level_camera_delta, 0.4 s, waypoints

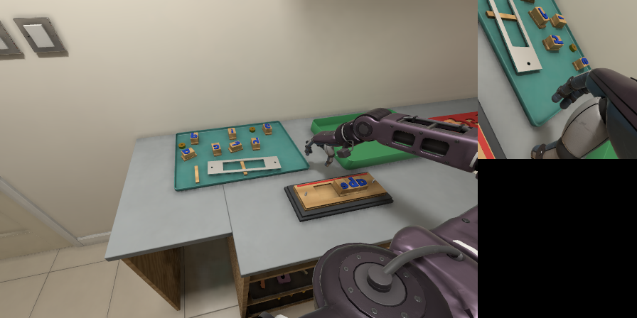R 250 423 458, 9 99 7, -60 0 80, 55, tips 13 6 104, 20 73 105, 5 73 105, -9 34 55, -18 33 50. Base. Head -37 43. Camera 520, 0 68 73, 100 0 0

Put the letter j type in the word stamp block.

R410490570512437487501t500500500i500500500m500500500r500500500l500500500 B500500500
